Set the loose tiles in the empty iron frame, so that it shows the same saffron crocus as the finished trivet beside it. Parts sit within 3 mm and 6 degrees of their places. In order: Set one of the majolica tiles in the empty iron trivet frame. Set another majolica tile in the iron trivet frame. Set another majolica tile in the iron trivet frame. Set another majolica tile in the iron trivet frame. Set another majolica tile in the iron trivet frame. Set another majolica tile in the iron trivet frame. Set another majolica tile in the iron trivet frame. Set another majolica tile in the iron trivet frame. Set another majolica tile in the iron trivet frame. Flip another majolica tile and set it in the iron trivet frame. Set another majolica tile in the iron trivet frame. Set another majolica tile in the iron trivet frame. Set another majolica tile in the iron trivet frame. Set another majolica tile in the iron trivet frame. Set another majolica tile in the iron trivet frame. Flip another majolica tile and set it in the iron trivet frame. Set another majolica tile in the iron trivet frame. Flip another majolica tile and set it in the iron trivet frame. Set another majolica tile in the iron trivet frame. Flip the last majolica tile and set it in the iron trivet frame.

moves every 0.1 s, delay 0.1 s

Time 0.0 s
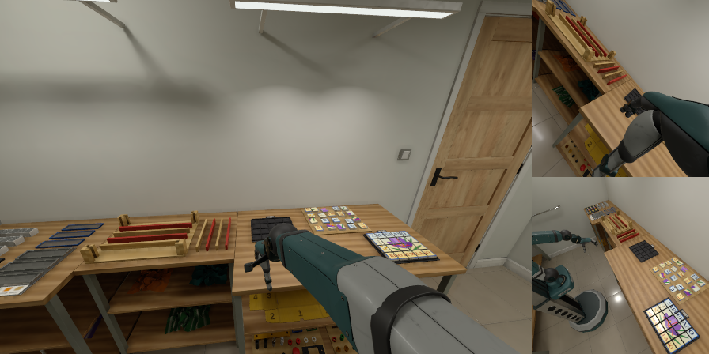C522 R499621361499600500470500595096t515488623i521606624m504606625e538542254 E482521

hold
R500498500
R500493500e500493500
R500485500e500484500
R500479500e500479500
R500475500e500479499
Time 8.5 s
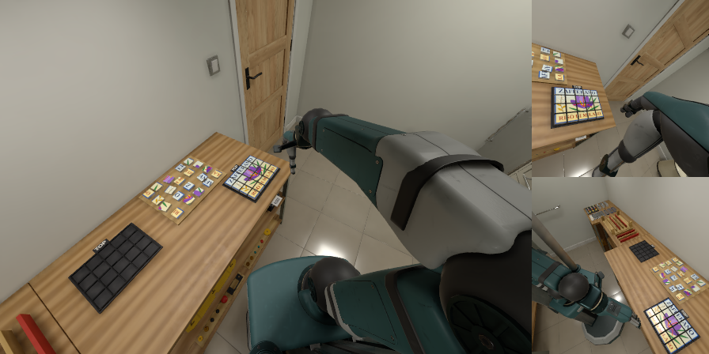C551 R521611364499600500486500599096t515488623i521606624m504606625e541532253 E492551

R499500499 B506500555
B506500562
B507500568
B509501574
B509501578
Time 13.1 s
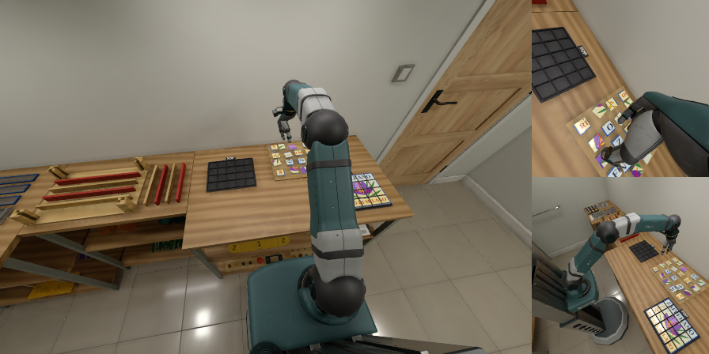C551 R526640426521589461470544584033t515513625i515577625m506543573e534567339 E492551

R508545510493496499500
R506531505496497499500i500501500
R504519502498498500500
R501508501
R500502501500500500500
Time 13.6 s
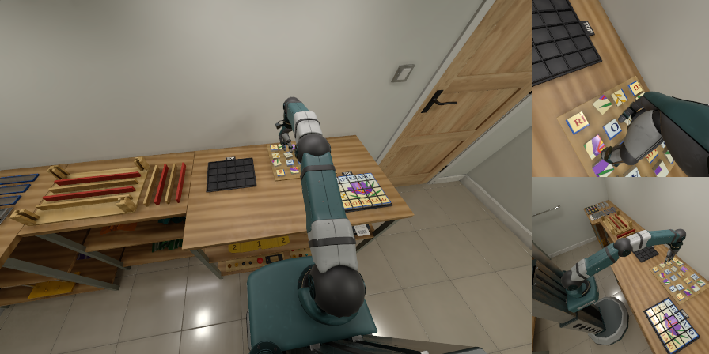C551 R530665433526583451464556575035t515512624i515581625m506543575e535591351 E492551

hold
hold
R499504515508497500500t500496500i500504500
R497511531517494500500
R496518543524493500500
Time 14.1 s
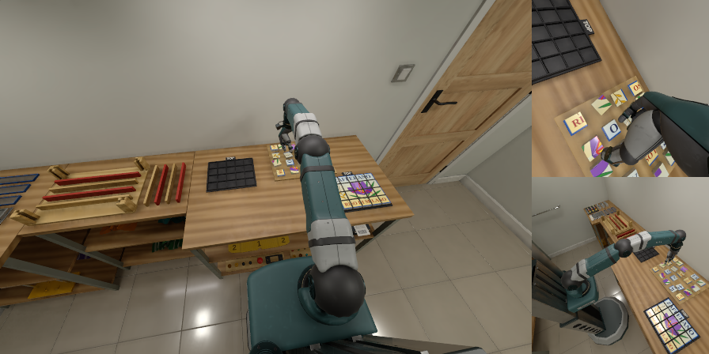C551 R530666436527585455463553577036t515512625i515582625m506543575e535592351 E492551

R495523550529492499500
R495527553531491498500
R495529551529491498500
R495526541524493498500
R496520529518495498500
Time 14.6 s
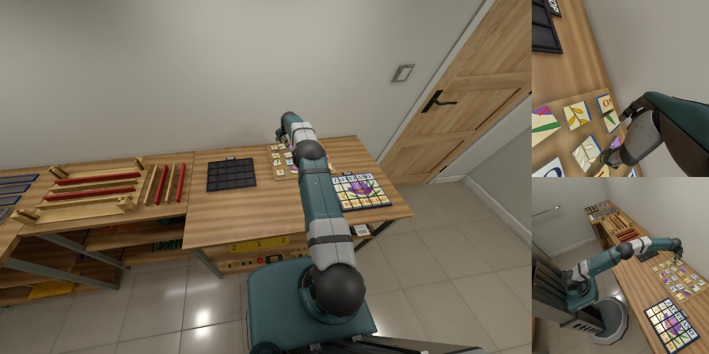C551 R528679463532595503452514586040t515509624i515585625m506543575e534600353 E492551

R498511516511497499500
hold
R499500501501500500500
hold
hold
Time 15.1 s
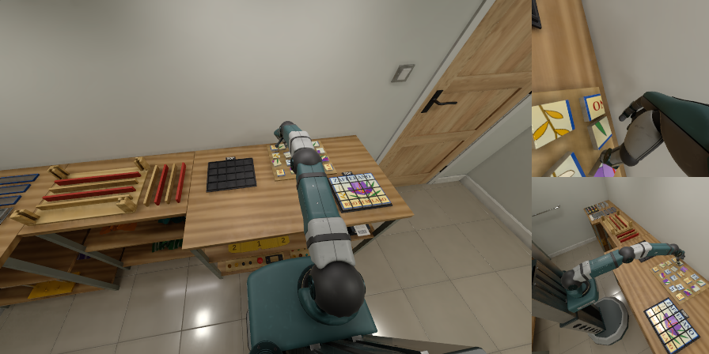C551 R527684471534592520448500585040t515509624i515585625m506543575e533607354 E492551

hold
hold
R500508499
R501515498
R501516498
R501511500t500505500i500495500
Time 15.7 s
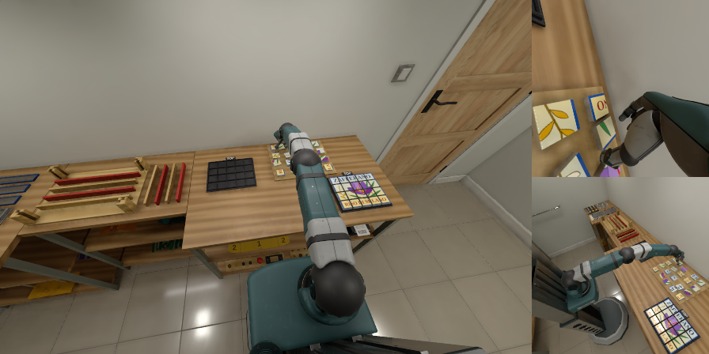C551 R527687471534592520448500585040t515509624i515585625m506543575e533609354 E492551

R500508500
R500506500t500510500i500490500
Rt500511500i500488500
Rt500510500i500488500
Rt500499500i500499500
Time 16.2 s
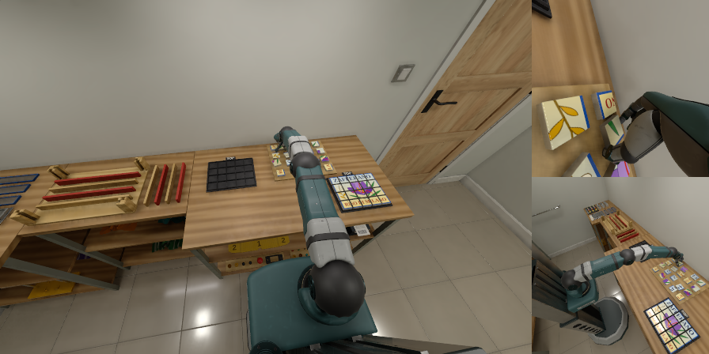C551 R528691471534592520448500585029t515516625i515577625m506543575e533612354 E492551

Rt501503499i501496499m500500498
Rt501508498i501492498m500500497
R500500499500501501500t501510498i501491498m500500497
R503499497496510508500t501512498i501489498m500500497
R505498495493520516500m500500497
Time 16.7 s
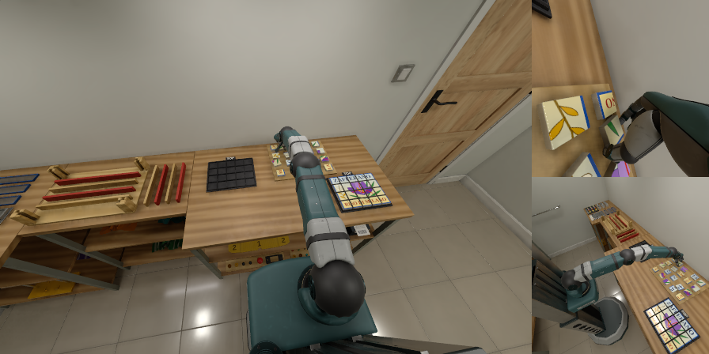C551 R528692471533592520448500586027t515517624i515574625m506543572e533612354 E492551

R507499494492526520500m500500497
R507499494494528521500m500500497
R507500494496529521500
R506500495498529521500m500500497
R505500496501528520500
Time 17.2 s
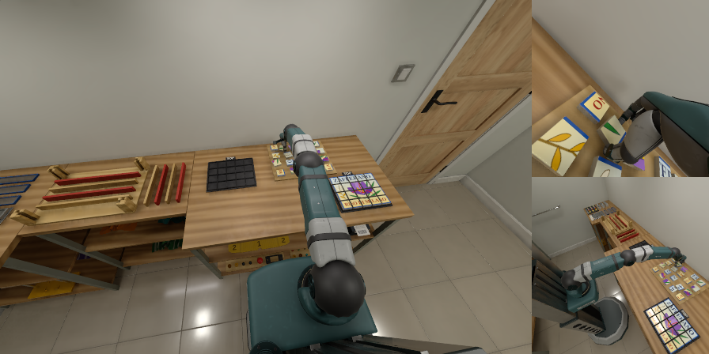C551 R530691467504600501492500600025t515518624i515574625m506543567e536610354 E492551

R504499497502526519500m500500497
R503492498502516512500
R500485498
R493476493500499500500m500501499
R485469486499495498500
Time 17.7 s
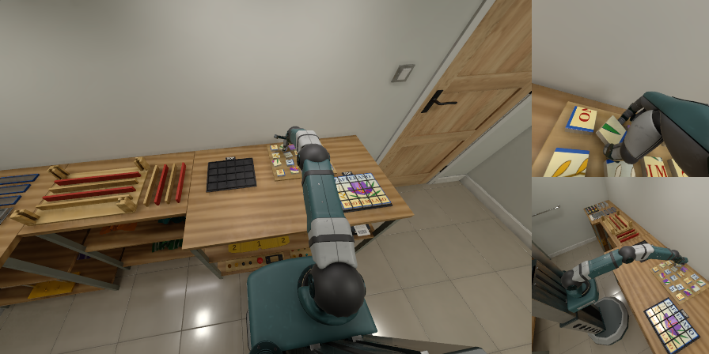C551 R530688466479597506527500596025t515518624i515574625m506543564e538601353 E492551

R475465476499491496500
R465465467500488495500
R458471461500486495500
R454479457499485494500
R453490456499484494500
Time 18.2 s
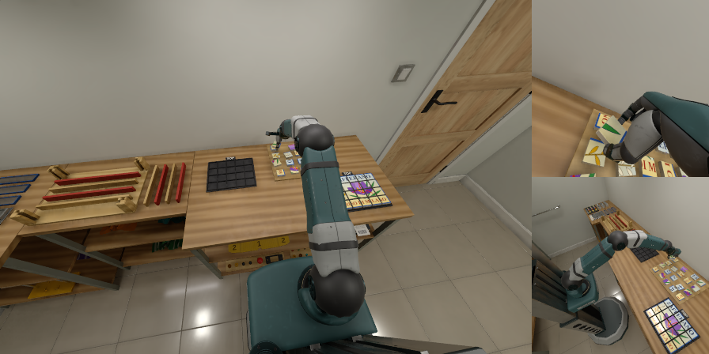C551 R518673454484599504513498599026t515518624i515574625m506544563e532577345 E492551

R451498455499483494500
R451508455499483494500
R453517456500483494500
R456527459500484495500
R460532463500486496500
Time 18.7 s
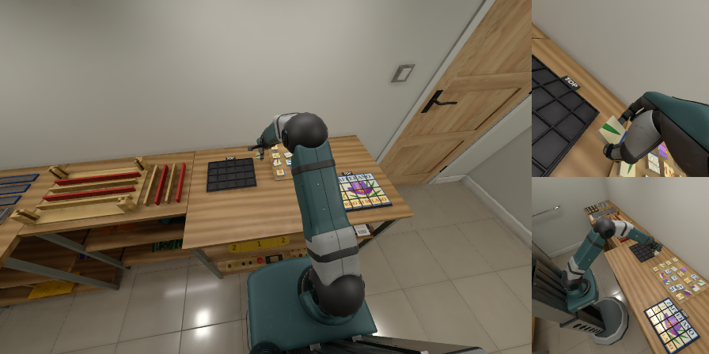C551 R492673428495600500480499598026t515518624i515574625m506544563e521564335 E492551

R470532473500489497500
R481527483500493498500
R491516492
hold
hold
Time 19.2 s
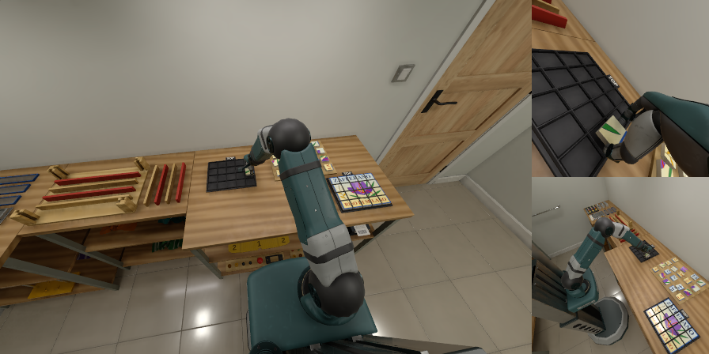C551 R479687416501600500464500593026t515518624i515574625m506544563e514568336 E492551

hold
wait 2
R500504500500502501500
R500508501499504502500
R500509501499503502500
R500507500t501508499i501492499
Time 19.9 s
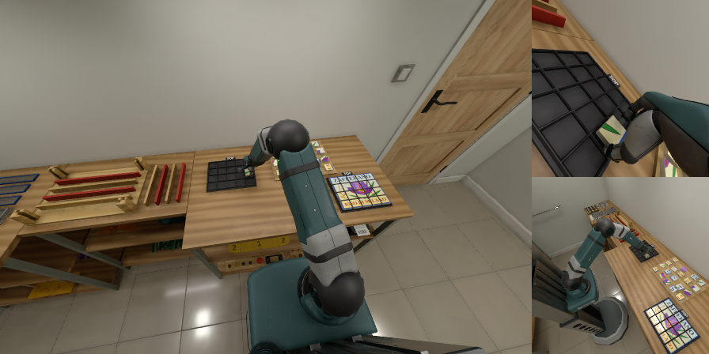C551 R479689416499600499466500594026t515518624i515573625m506544563e513569337 E492551

R500504500t500503500i500497500
R500502500t500499500i500501500
Rt500497500i500503500
Rt500497500
hold
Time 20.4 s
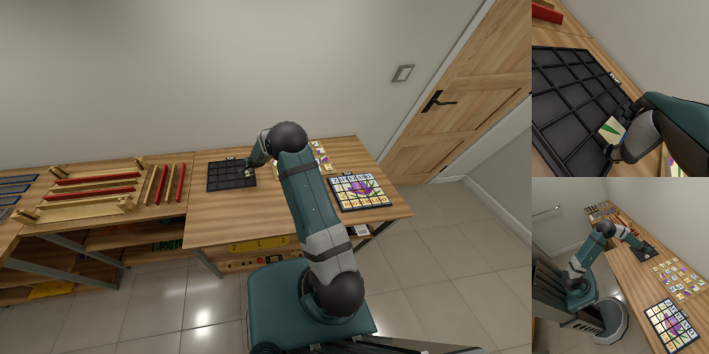C551 R479691416498600499467500595028t515517624i515575625m506544563e513571337 E492551

Rt500499500i500502500m500499504
Rm500500506
R500499500t500498500i500504500m500500506
R500494500i500503500m500500506
R504489500t500499500i500502500m500500505
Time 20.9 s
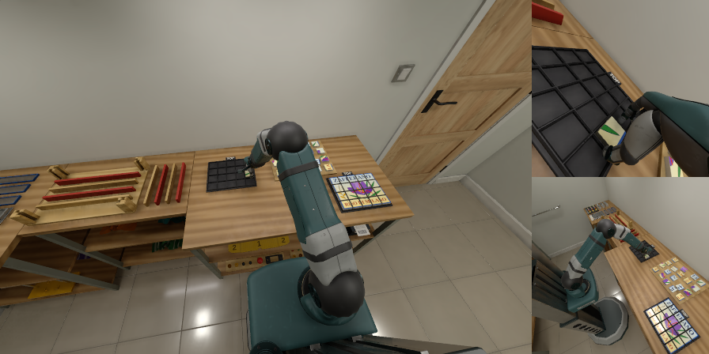C551 R479691416498600499467500595032t515515624i515579625m506544569e513571337 E492551

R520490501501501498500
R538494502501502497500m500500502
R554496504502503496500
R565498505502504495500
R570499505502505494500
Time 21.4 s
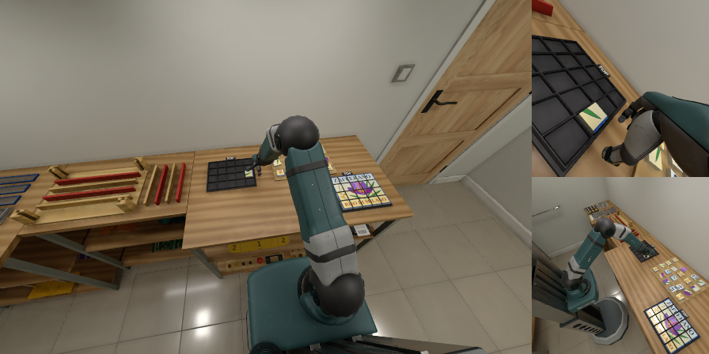C551 R493687417502600501470499595034t515514624i515580625m506544574e520566336 E492551

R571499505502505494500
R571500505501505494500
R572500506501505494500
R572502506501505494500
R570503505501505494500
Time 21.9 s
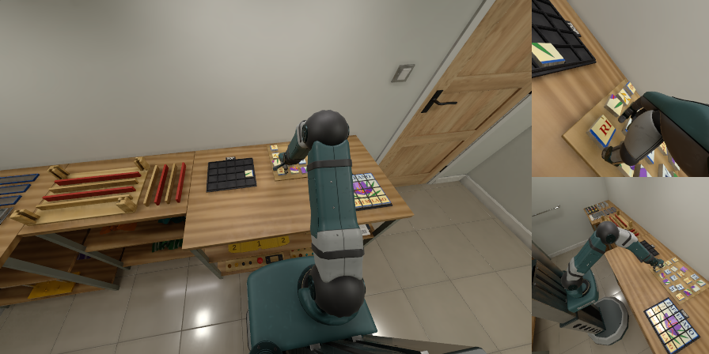C551 R530686420512599503479499598034t515513624i515580625m506544574e536564337 E492551

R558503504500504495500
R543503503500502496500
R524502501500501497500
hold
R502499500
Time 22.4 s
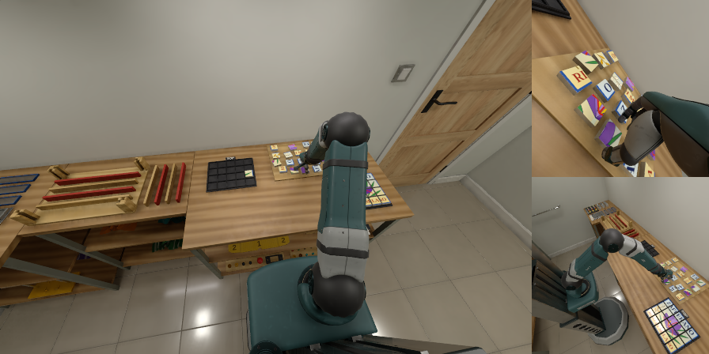C551 R556688421520598503485500599034t515513624i515580625m506544574e547566338 E492551

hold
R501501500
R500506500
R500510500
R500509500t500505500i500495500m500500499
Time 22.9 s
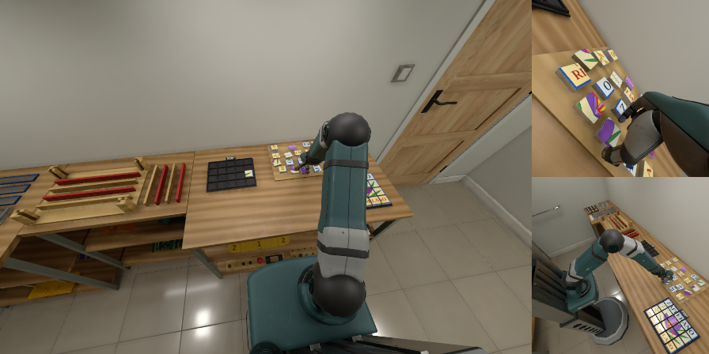C551 R557689422521598503485500599034t515513624i515580625m506544574e547566339 E492551

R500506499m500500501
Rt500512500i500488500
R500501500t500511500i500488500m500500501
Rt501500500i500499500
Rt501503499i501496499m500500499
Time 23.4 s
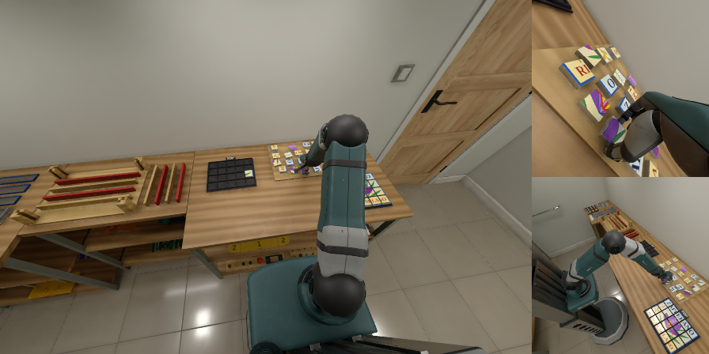C551 R557691421521598503485500599024t515519625i515574626m506543575e548568340 E492551

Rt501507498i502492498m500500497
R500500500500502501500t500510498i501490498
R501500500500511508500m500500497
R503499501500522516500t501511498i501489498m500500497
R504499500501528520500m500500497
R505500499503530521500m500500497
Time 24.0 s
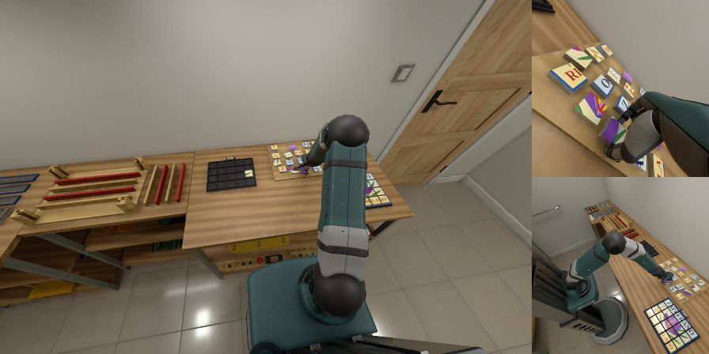C551 R557691422509600500501499600024t514519624i515573625m506544571e548568340 E492551

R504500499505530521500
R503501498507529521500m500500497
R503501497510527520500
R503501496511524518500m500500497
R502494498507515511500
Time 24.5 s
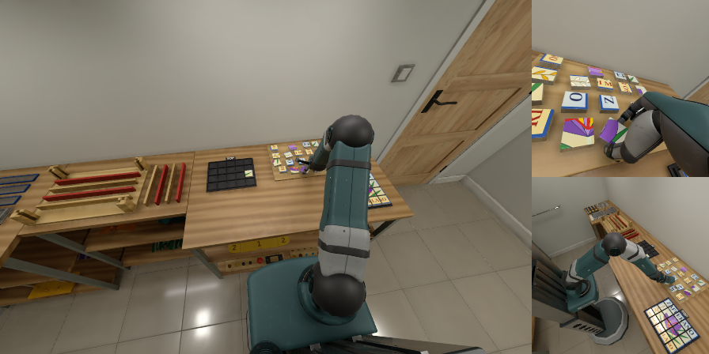C551 R557691421474595516552500585024t515520624i515573625m506544566e551568339 E492551

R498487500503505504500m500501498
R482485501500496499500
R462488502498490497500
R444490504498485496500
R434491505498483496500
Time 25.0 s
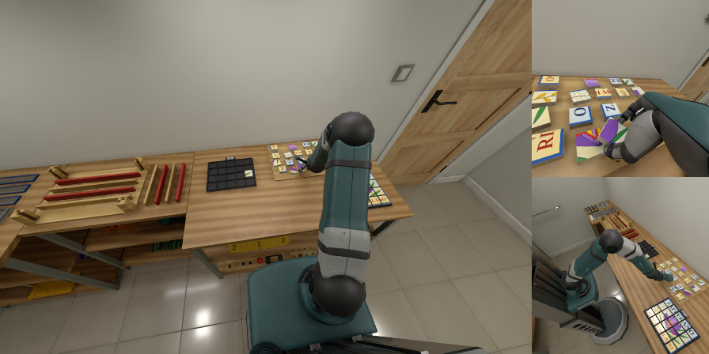C551 R549686422467592523557500582025t515519624i515573625m506545564e547565337 E492551

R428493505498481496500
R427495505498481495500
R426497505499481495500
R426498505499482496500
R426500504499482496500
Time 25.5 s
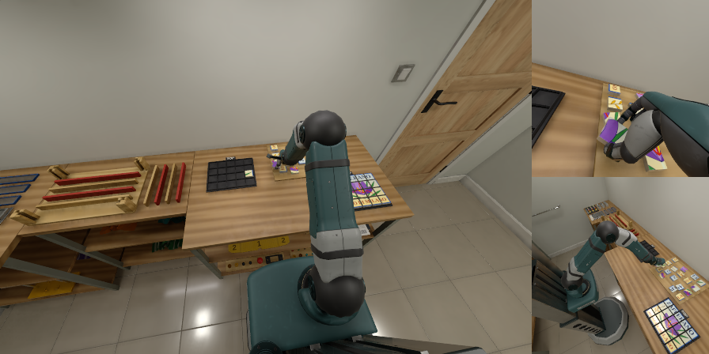C551 R513683424470595509527499596025t515519624i515573625m506545564e531564337 E492551

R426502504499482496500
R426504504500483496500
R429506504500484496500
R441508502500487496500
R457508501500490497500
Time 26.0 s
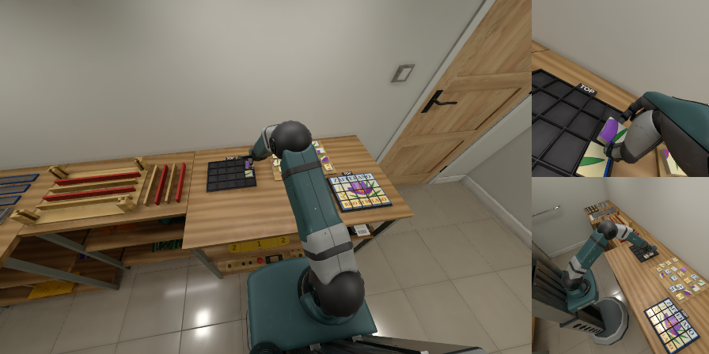C551 R476685426477597499495500600025t515519624i515573625m506545564e514573339 E492551

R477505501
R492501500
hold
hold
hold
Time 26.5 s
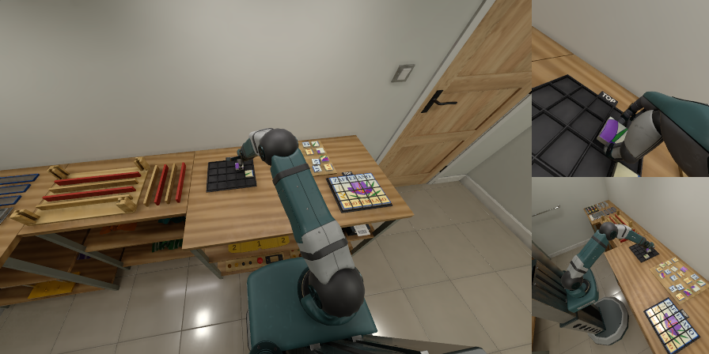C551 R464687427480598497486500599025t515519624i515573625m506545564e509578340 E492551

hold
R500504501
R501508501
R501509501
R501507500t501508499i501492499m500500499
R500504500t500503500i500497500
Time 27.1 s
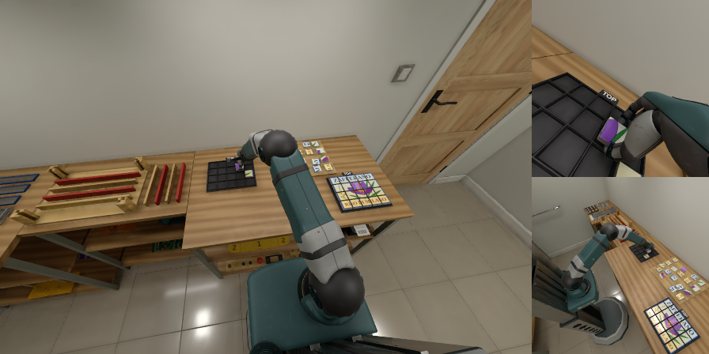C551 R464690427480598497486500599025t515519624i515573625m506545564e509579340 E492551

Rt500499500i500501500m500500501
R500500500t500497500i500503500m500500501
Rt500497500i500504500
hold
Ri500502500m500499502
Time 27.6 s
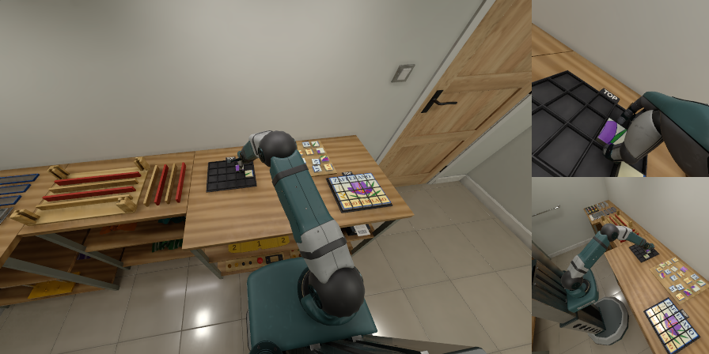C551 R464691427480598497486500599029t515517624i515576626m506545564e508580341 E492551

Rm500499506
R500499500t500497500i500503500m500499507
R500494500m500500506
R503489499500501500500t500495500i500505500m500500504
R519488498500504501500t500494500i500506500m500500503
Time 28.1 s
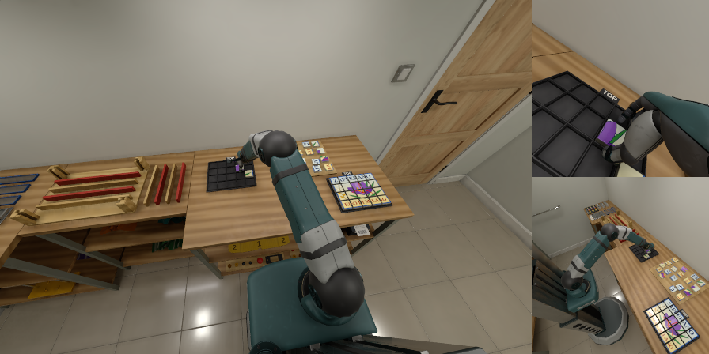C551 R464690427480598497486500599033t515514624i515580626m506543571e508580340 E492551

R539491497500507501500
R556492497500510501500
R566494496500512502500
R570496495500514502500
R571498495500514502500
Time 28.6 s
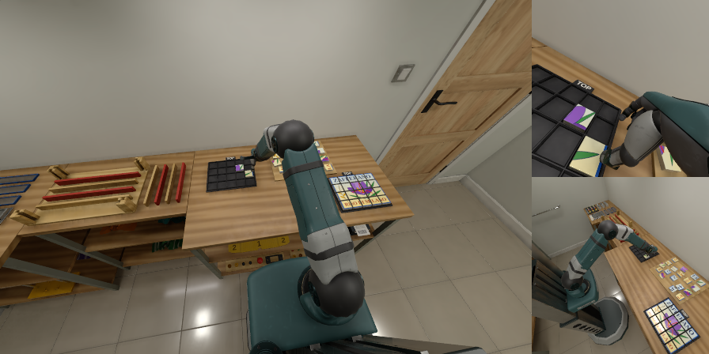C551 R486685425477597501500500600041t515508624i515586626m506543574e519570339 E492551

R572500495500514501500
R573502495499515501500
R573504495500515501500
R570506495500514501500
R558507496500512501500
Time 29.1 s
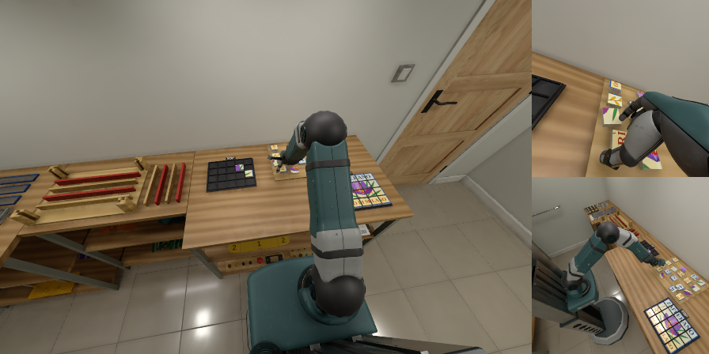C551 R523685423475597507527500596042t515508624i515586626m506543574e535564338 E492551

R543507497500509501500
R524505498500505500500
hold
hold
R501500500
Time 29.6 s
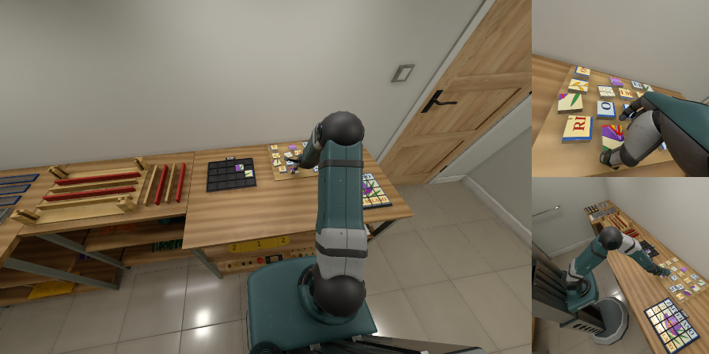C551 R541688421475596511540500592042t515508624i515586626m506543574e543565338 E492551

R501501500
R501506500
R500510500t500502500i500497500
R500509500t500506500
R500505500i500497500
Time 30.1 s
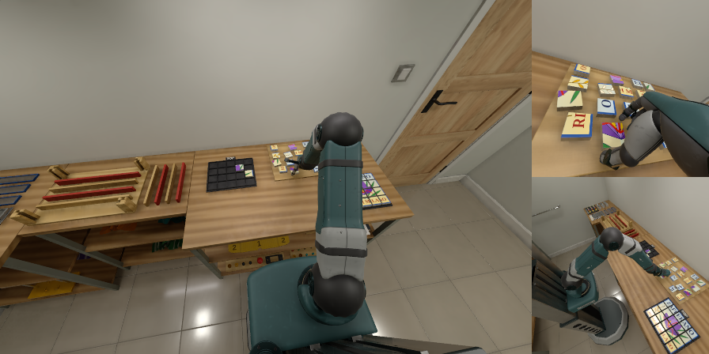C551 R542690421475596511540500592041t515508624i515585626m506543574e544567339 E492551

Rt500512500i500489500
R500501500t500511500i500489500
Rt500501500i500500499
Rt500499500i500500499
Rt501504499i501495499m500500497
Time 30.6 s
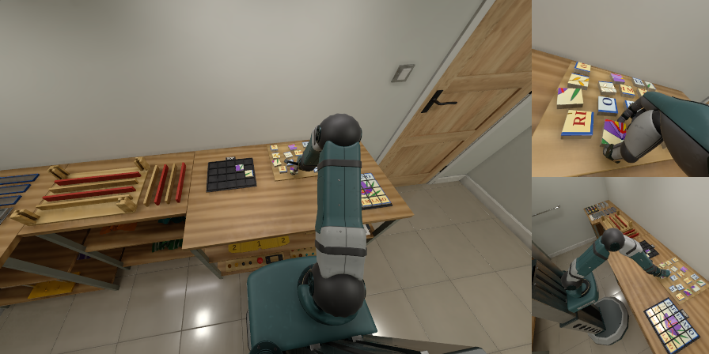C551 R542692421475596511540500592027t515518625i515577626m506543574e544568340 E492551

R500500500501502501500t501510499i501488499
R501501498506512510500m500500497
R503502496512523519500t500511499i500490499m500500497
R503503495517526524500m500500497
R503502495518523524500m500500497
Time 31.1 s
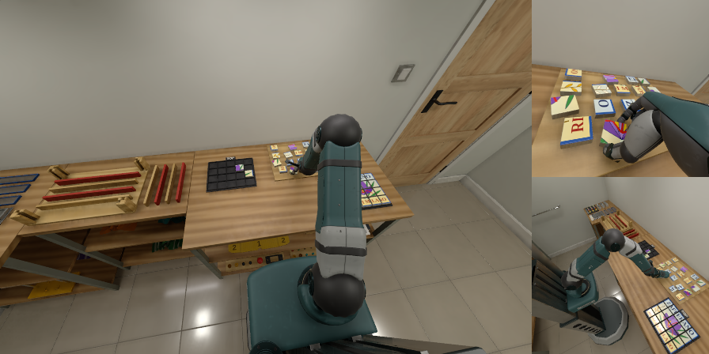C551 R542692421468593520551499586026t515518624i516575625m506543571e544568340 E492551

R502495497512514515500t501510498i502489498m500500497
R498487499505504506500
R482485498501497500500m500500497
R465487497499492498500
R448490496497487496500
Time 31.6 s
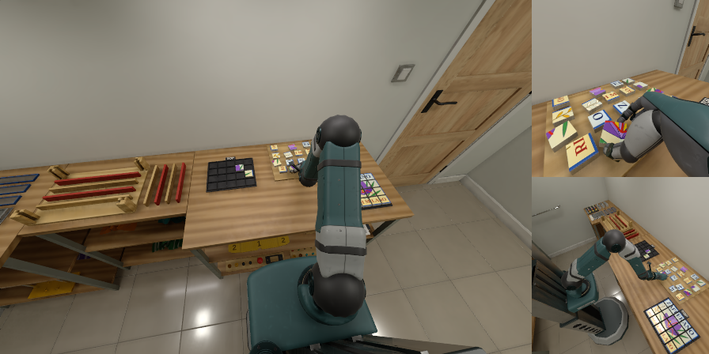C551 R539687420453575547571500571025t515519624i516575625m506543566e543569341 E492551

R437491495497485496500i500491499m500501498
R432493495497484496500
R431495495497483496500
R431497494498483496500
R430498494498483496500
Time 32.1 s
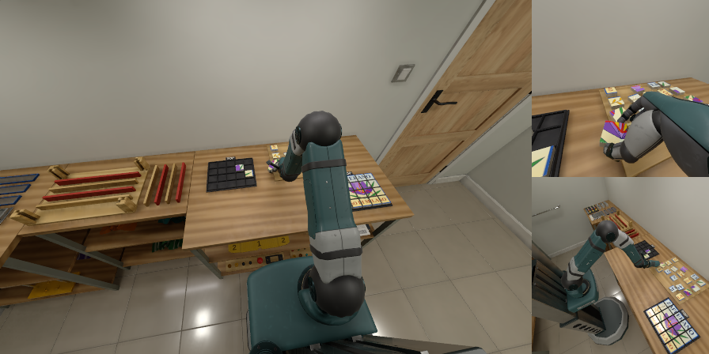C551 R508684417449581529549500587026t515519624i515575625m506544563e529564337 E492551

R430500494498484496500
R429501494498484496500
R430504494499484496500
R433506494499485496500
R446507495499488497500
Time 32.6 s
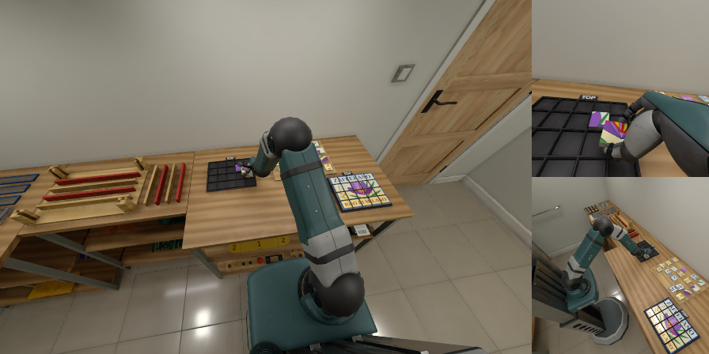C551 R471684414450586511521500598026t515519624i515575625m506544563e513567335 E492551

R460507496499492498500
R478505497500495499500
hold
hold
hold
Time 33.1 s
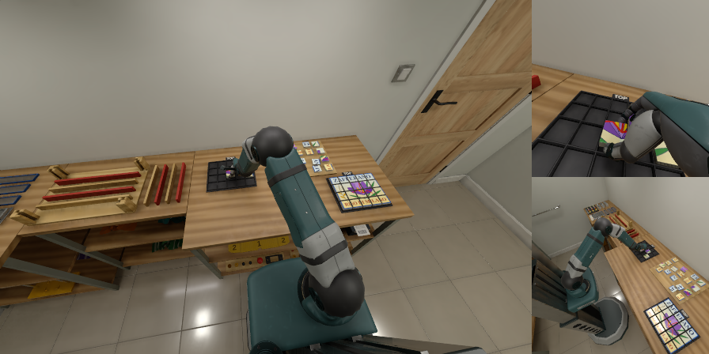C551 R454687412452588504508500600026t515519624i515575625m506544563e505572334 E492551

R501504500500502502500
R502508500500503503500
R502508500
R501506500t500507499i501492499
R500504500t500502500i500497500
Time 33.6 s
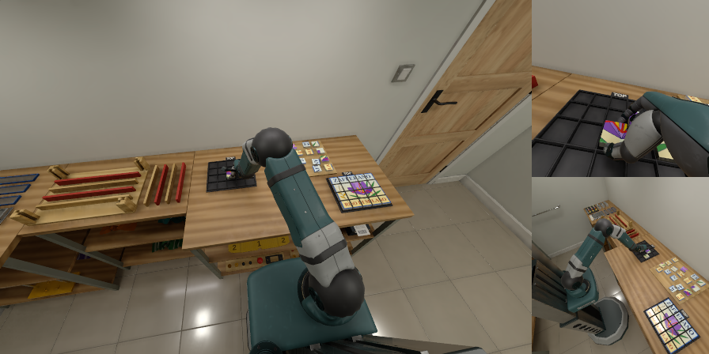C551 R454690412450586505511500599026t515519624i515575625m506544563e504574335 E492551

R500502500t500499500i500501500
Rt500497500i500503500
Rt500497500i500503500
hold
Rm500499503
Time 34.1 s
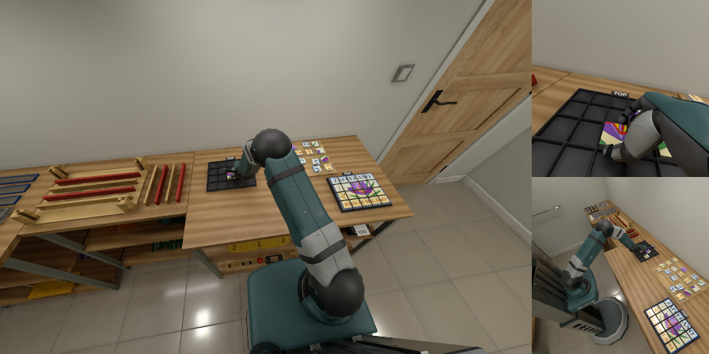C551 R454691412450586505511500599030t515517624i515578625m506544563e504575336 E492551

Rt500499500m500500506
R500499500t500497500i500502500m500500507
R500494500m500500506
R503490501t500498500m500500505
R517490507500501497500m500500504
